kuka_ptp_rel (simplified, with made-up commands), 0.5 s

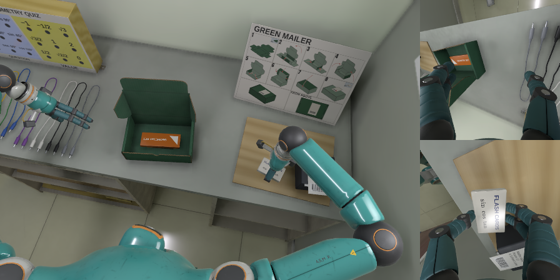R joints 64 95 -52 112 97 -82 65, 407 -396 935, -1 1 -100, 87 -50 -1, 48, tips 0 -33 145, 12 33 146, -12 33 147. L joints 76 68 -40 83 107 -94 -75, 526 261 1023, -2 -44 -90, 30 85 -43, 125, tips 0 72 146, 12 -70 147, -12 -70 146. Torso joints 460. Base. Camera 84 -167 1855, 42 -2 -91, 1 -100 3

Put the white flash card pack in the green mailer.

R: PTP_REL {A1 6.21, A2 -3.60, A3 2.95, A4 0.58, A5 2.09, A6 -8.06, A7 2.66}
R: GRIP(33.6)
L: PTP_REL {A1 0.06, A2 -0.12, A3 -0.06, A4 -0.20, A5 -0.05, A6 -0.03, A7 -0.08}
L: GRIP(125.5)
